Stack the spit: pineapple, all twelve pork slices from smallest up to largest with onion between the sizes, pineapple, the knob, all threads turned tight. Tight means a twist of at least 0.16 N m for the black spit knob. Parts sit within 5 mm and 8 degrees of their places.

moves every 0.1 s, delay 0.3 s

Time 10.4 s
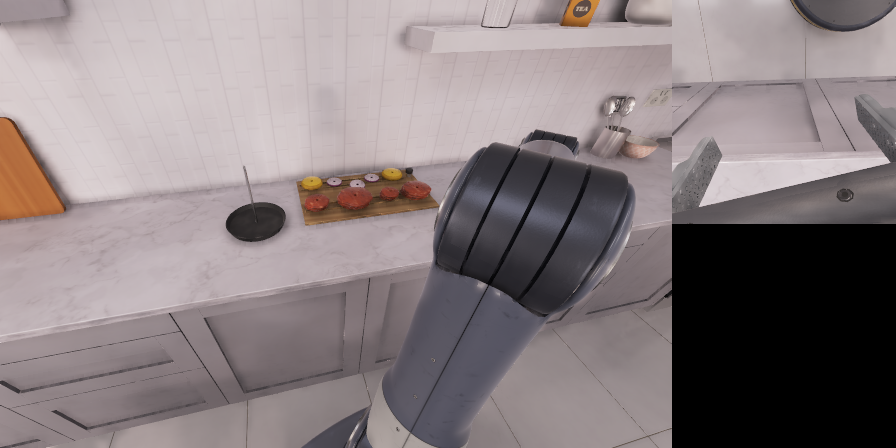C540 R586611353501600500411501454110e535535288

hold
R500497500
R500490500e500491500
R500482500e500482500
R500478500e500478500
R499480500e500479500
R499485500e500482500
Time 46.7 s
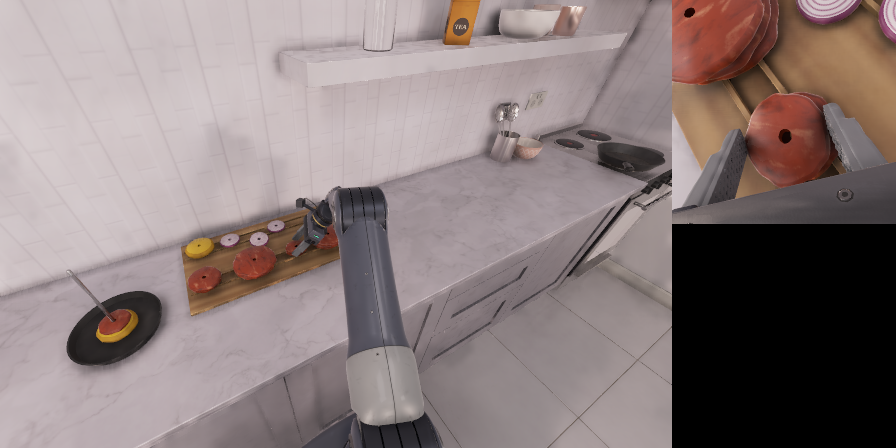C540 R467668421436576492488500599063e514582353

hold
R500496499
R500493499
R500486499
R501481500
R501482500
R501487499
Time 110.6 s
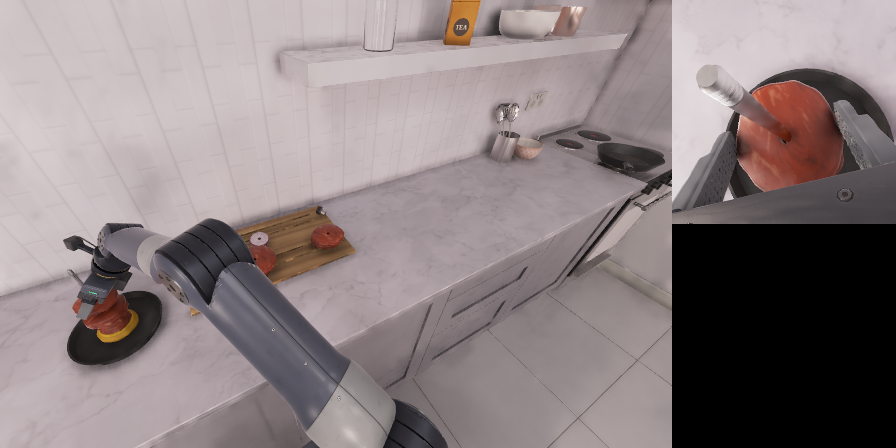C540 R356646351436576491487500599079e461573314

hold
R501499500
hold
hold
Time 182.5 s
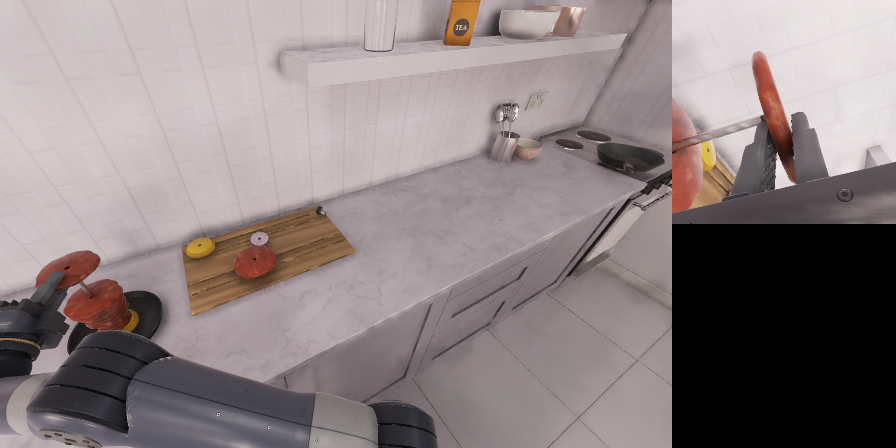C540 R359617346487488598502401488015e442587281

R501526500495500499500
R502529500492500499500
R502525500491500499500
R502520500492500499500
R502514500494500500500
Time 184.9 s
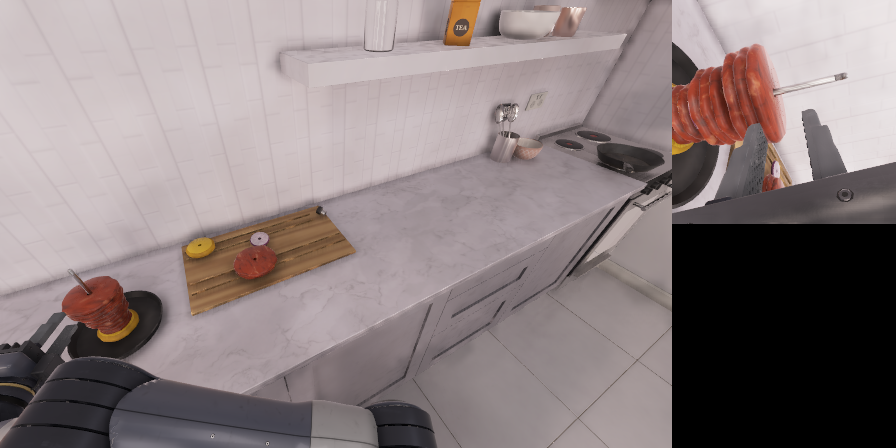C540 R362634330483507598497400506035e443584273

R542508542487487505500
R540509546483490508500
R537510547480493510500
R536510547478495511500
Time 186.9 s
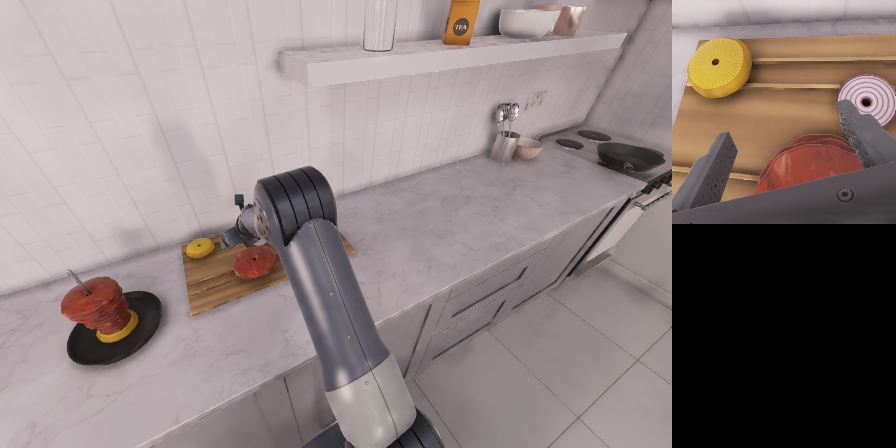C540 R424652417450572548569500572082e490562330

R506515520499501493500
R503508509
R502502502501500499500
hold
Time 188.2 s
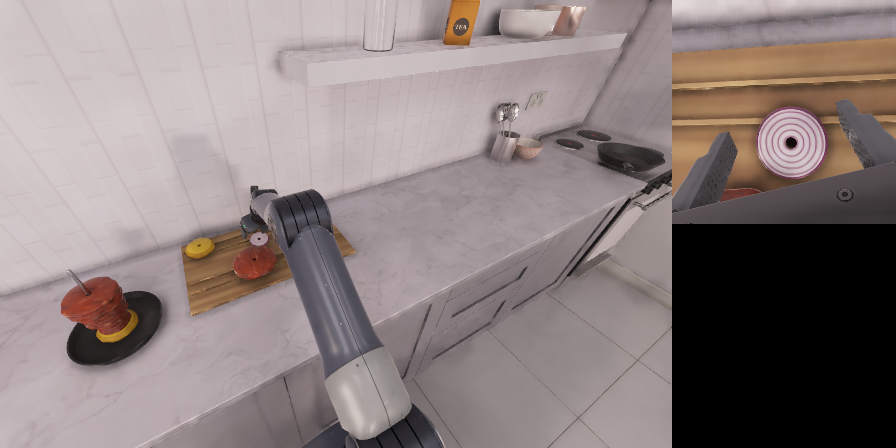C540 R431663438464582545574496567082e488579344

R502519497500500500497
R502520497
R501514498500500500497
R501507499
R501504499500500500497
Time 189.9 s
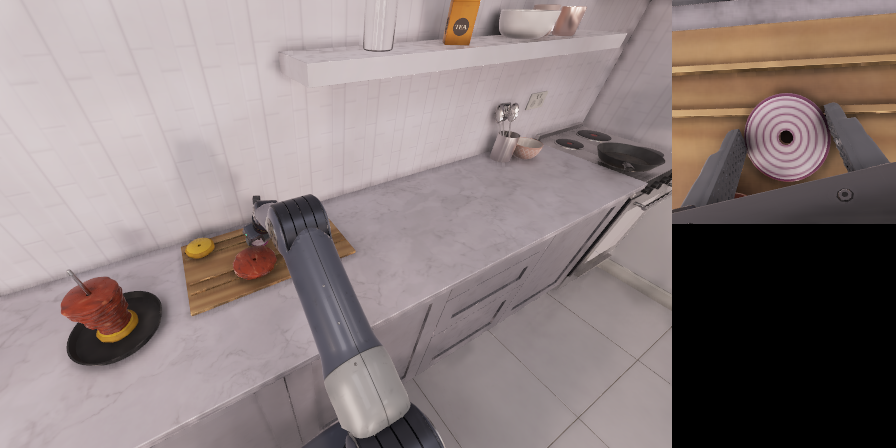C540 R432672437464582545574496567065e487583345

R501480500500500501497
R501482499500500501496
R501488499500500500508
R500493500
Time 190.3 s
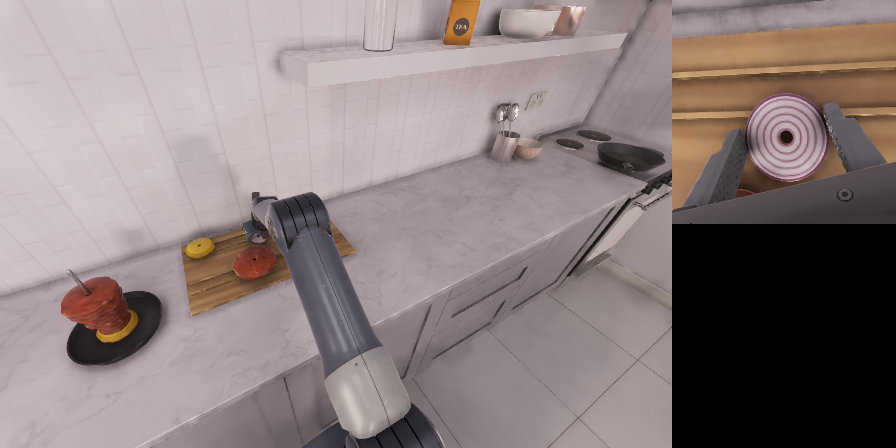C540 R432667437464582544574496567063e487581345

R500497500500500500508
R501499499
hold
hold
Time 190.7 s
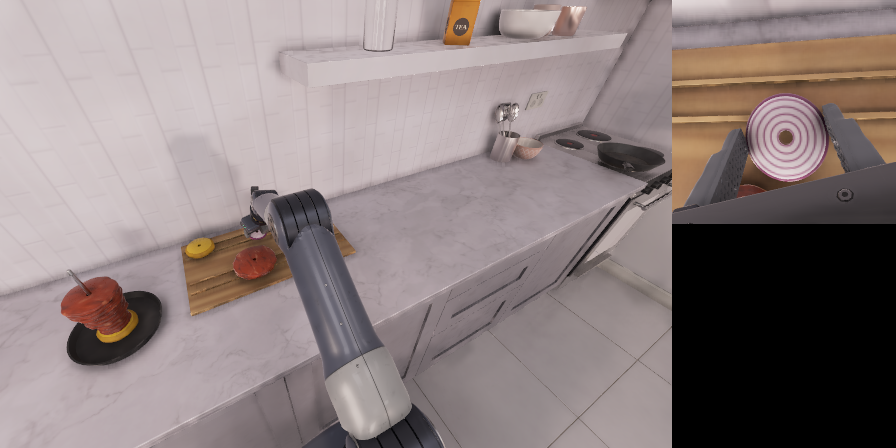C540 R432663437464582544574496567062e488579343

hold
R501486499
R500472497
R499458491500497500500
R497450483499493499500
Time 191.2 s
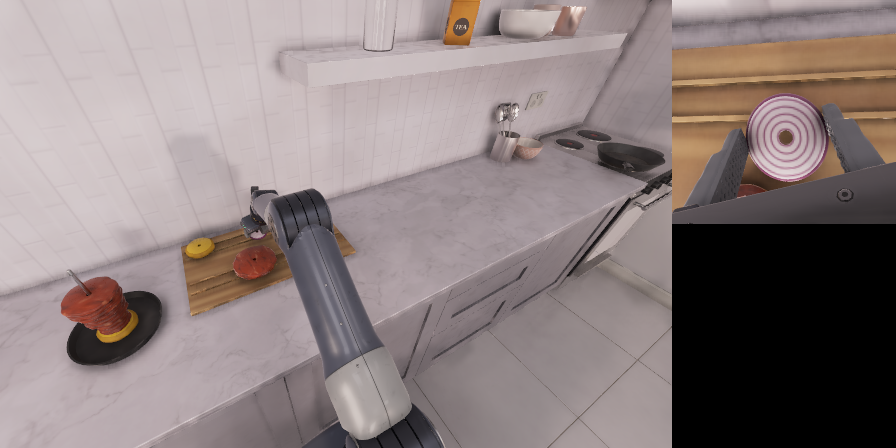C540 R432663437464582544574496567062e488579343

R495447473498487498500
R493448465498482497500
R493450458498478497500
R492453453497475497500
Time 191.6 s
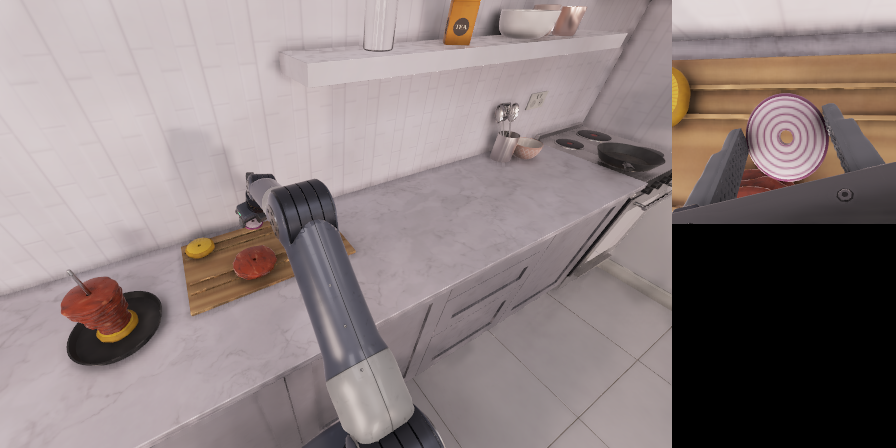C540 R431646433462582542571496571062e490570338

R492458451497474497500
R491458449497474497500
R492459447497474497500
R493461448497476497500
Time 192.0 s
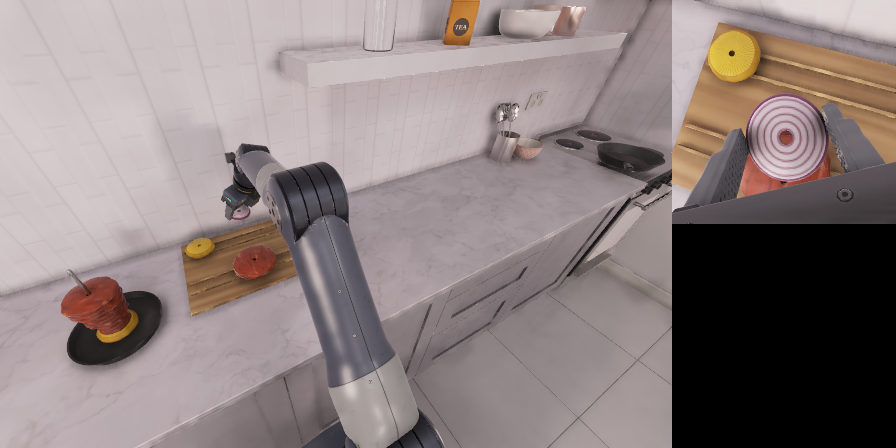C540 R428625416456585527545496589062e494558328

R493465452497479497500
R494469458498482498500
R496476468498487499500
R498483477499492499500
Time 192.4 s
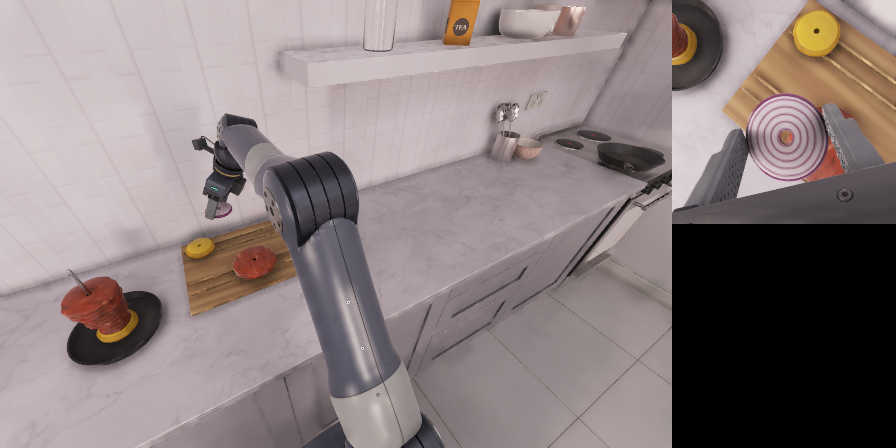C540 R424608393454588506509498600062e496550318

R499491487
R500497495500499500500
hold
hold
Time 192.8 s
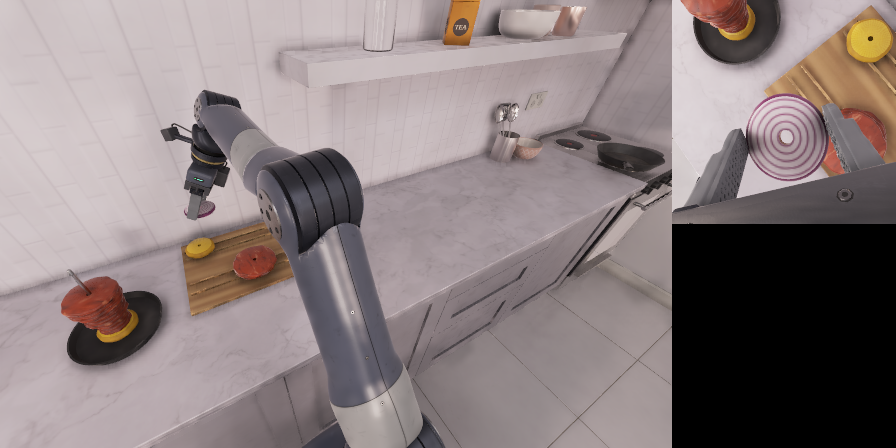C540 R422597379456590495489500599062e497547313

hold
hold
R502500500
hold
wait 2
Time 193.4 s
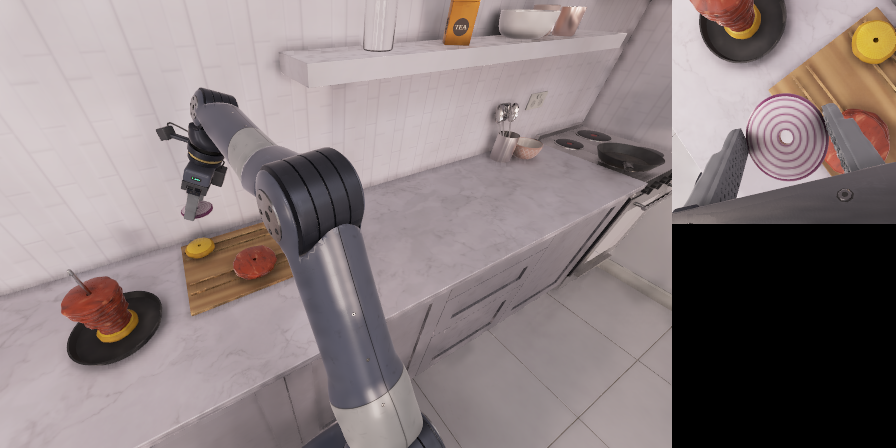C540 R422597378456590495488500599062e497547312

B500503500
B500513500
B501527500
B501541500
B501551500
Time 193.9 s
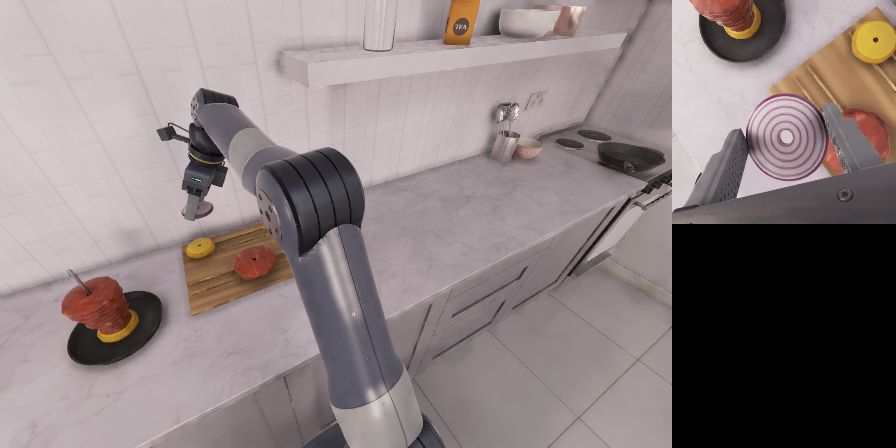C540 R422597378456590495488500599062e497547312

B501556500
R500499499 B501558500
B501558500
B501552500
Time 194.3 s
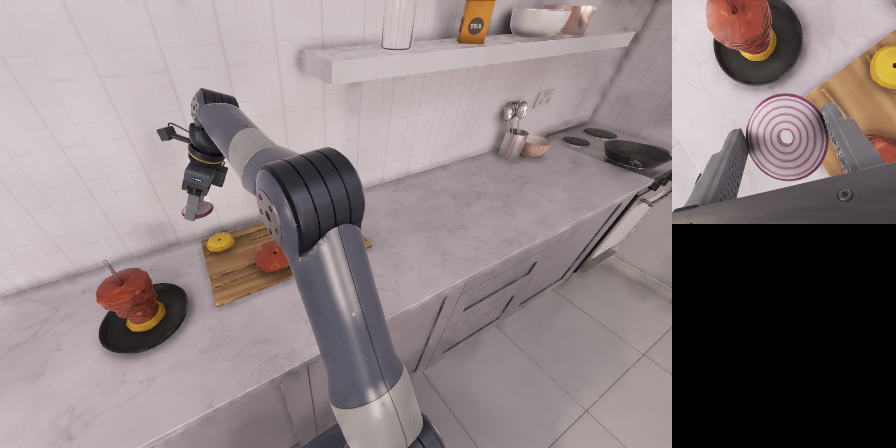C540 R422597378456590495488500599062e499547314

B500544500
B500533500
B500520500
hold
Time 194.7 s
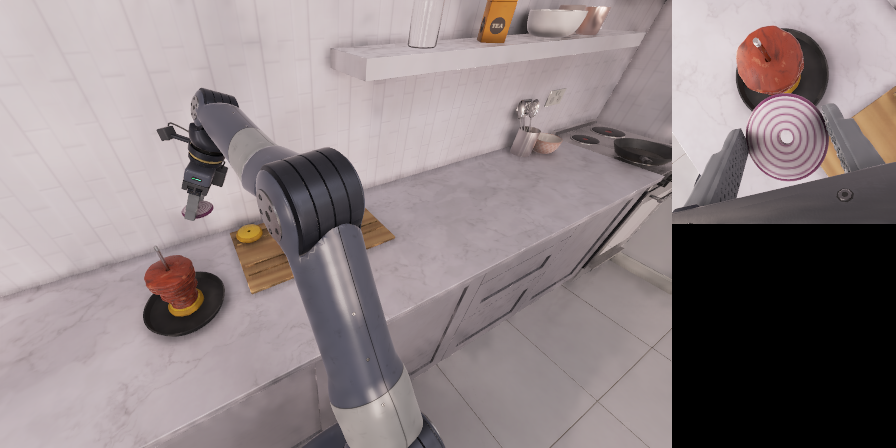C540 R422597378456590495488500599062e499547314

hold
hold
hold
hold
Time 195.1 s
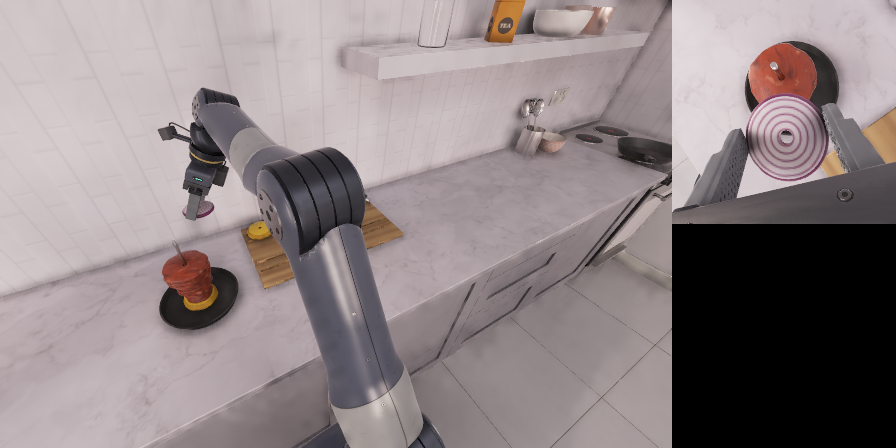C540 R423597378456590495488500599062e497547312

hold
hold
R503508499
R504517500
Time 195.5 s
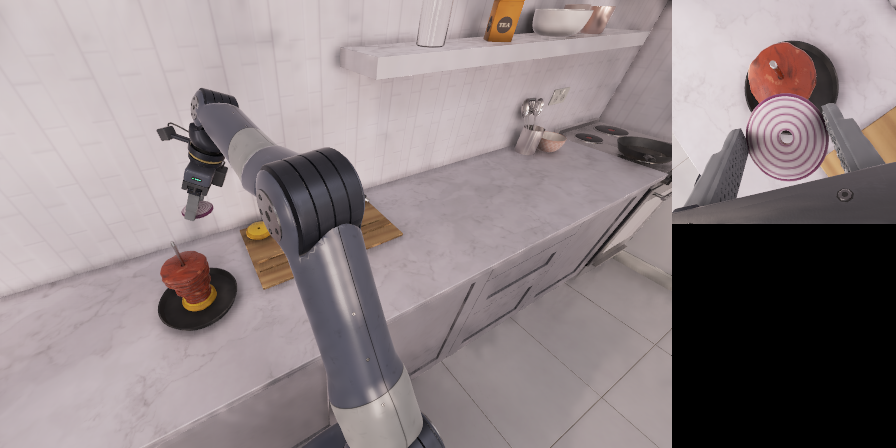C540 R422597378456590495488500599062e497547312

R502522507
R498523515
R492520523
R487514527
R486511521
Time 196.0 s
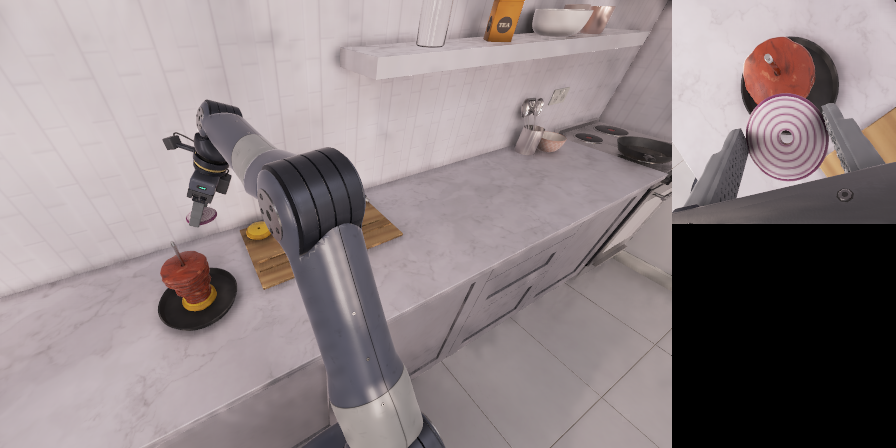C540 R423603379456590495488499599062e496547313

R488509512
R494504504
hold
hold
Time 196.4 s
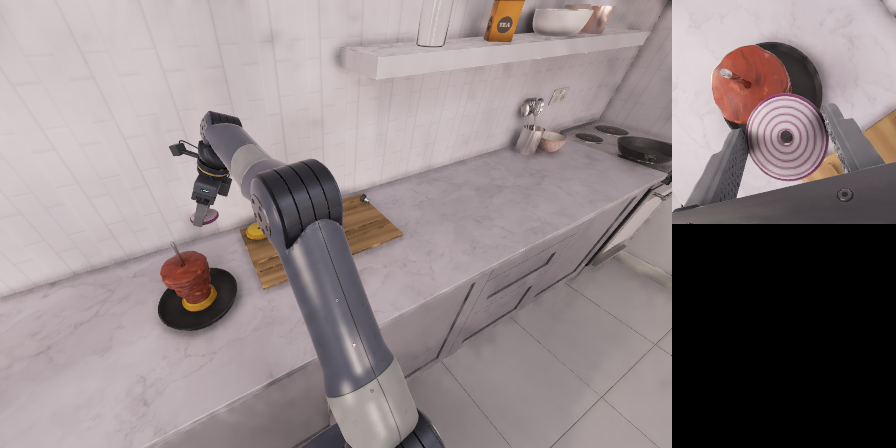C540 R418611389457590494488500599062e491555323

hold
R492499490
R482499479
R476499471
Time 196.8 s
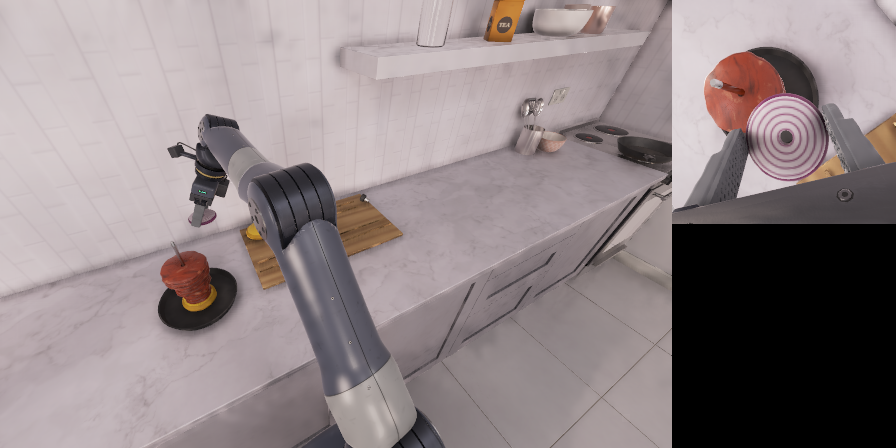C540 R416612390456590495488500599062e489557324

R475500470
R479503474
R485504481
R492503489
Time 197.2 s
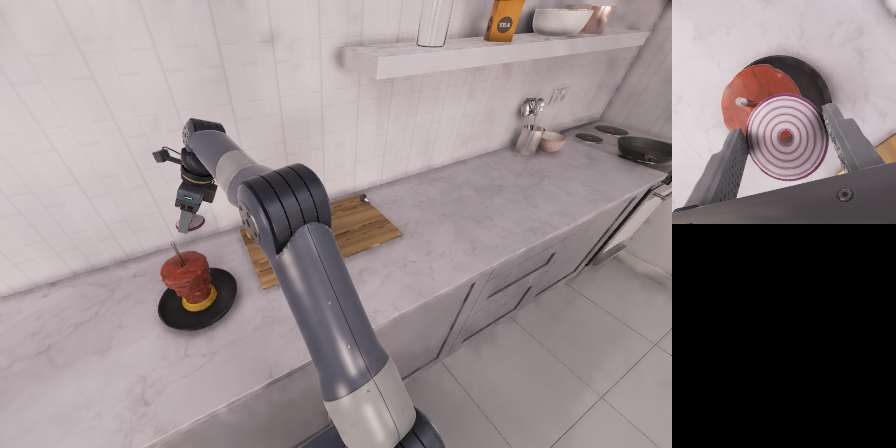C540 R409612383456590495488500599062e487555320

R497502495
R500501498
hold
hold
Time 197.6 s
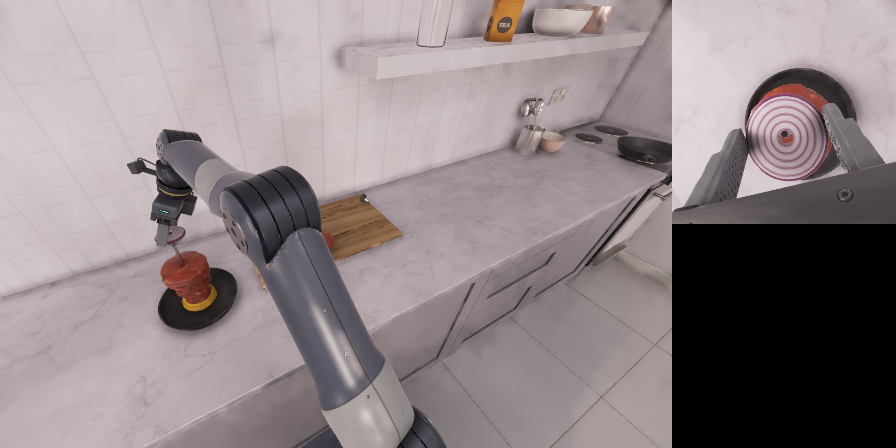C540 R401614374456590495488500599062e484554316

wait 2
R502501499
R503504499
R502506499
R502508499
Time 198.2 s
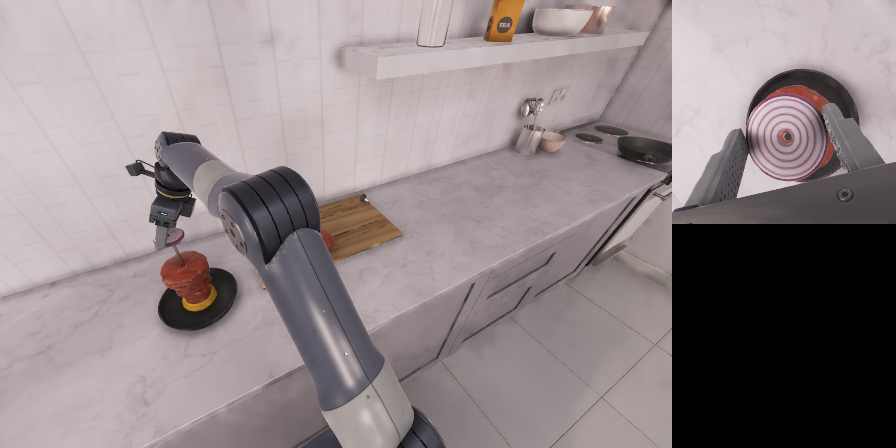C540 R401614374456590495488500599062e484554316

R502514499
R501520500
R501527500
R502531499
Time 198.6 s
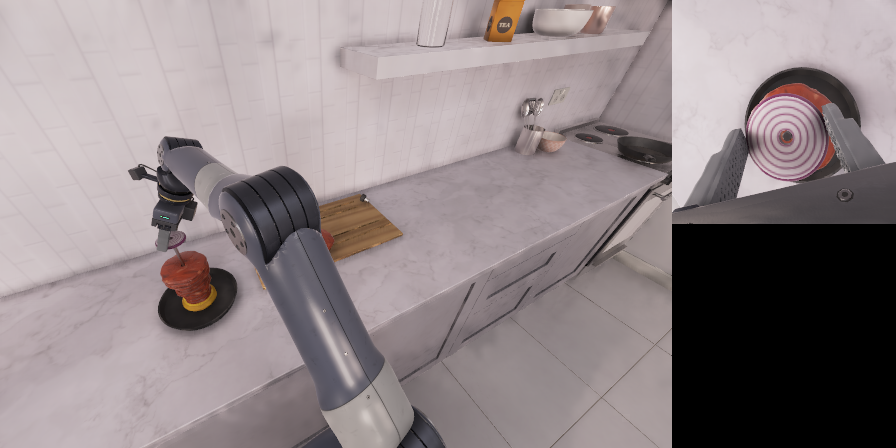C540 R401617374456590495488500599062e484554316

R502528499
R502523499
R501516499
R501510499500500500519
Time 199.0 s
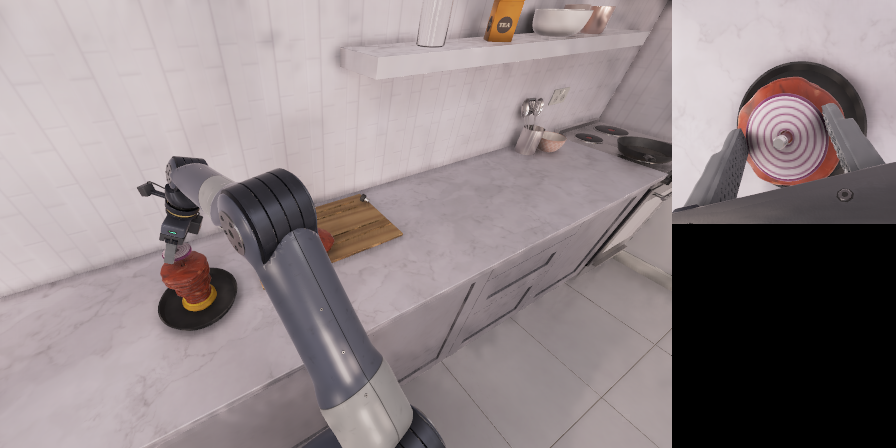C540 R401629374456590495488500599062e483556318

R502504499
hold
hold
R501499500
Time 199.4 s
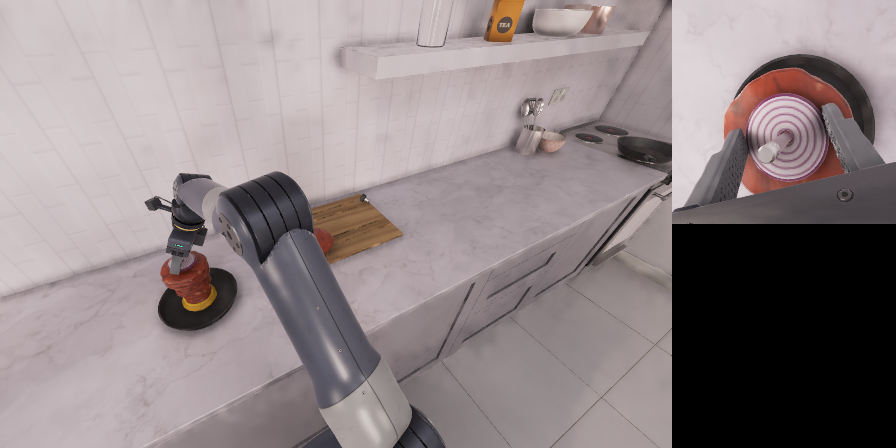C540 R401637374456590495488500599065e482558319

hold
hold
hold
R503493499
R505486500
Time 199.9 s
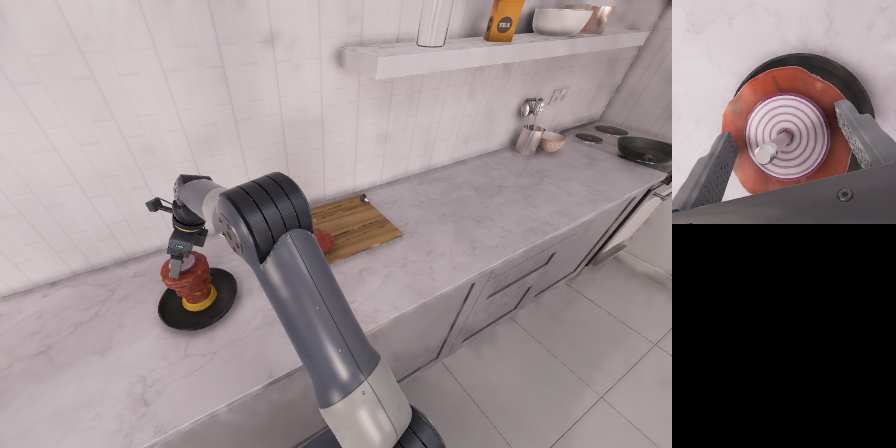C540 R401637374456590495488500599081e482558319

R508478500
R512472500500500500460
R522471500500502501460
R534475500501504500460
R551485500506506498464
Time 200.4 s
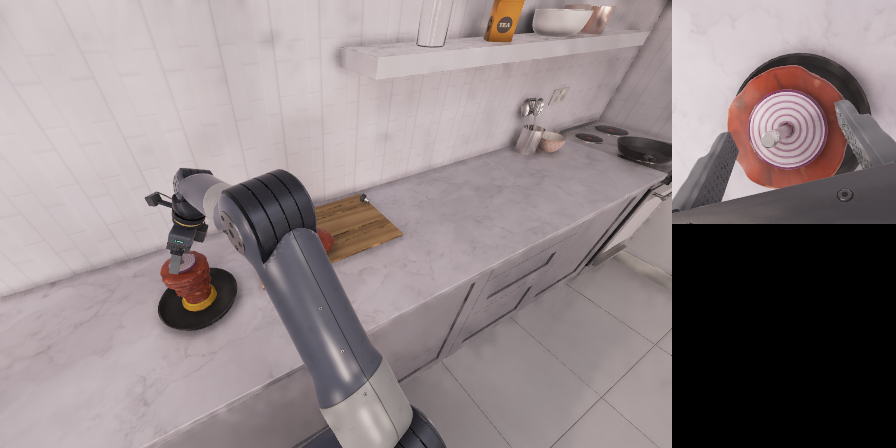C540 R403632374456590495488500599081e483556318

R561497502513506495500
R566505506522504493500
R563510511529500491500
R560513514532496490500
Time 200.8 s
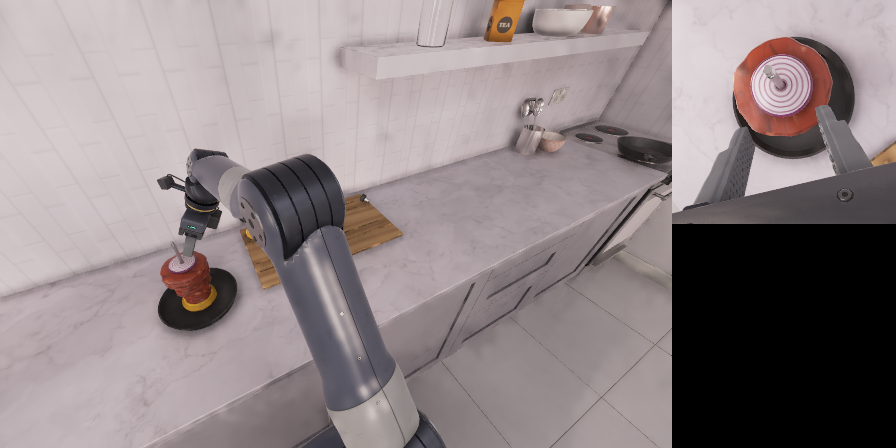C540 R417622374457590500493496600048e494547311

R556514516532494491500
R555516518529495494500
R555518520526498498500
R556521524524502504500
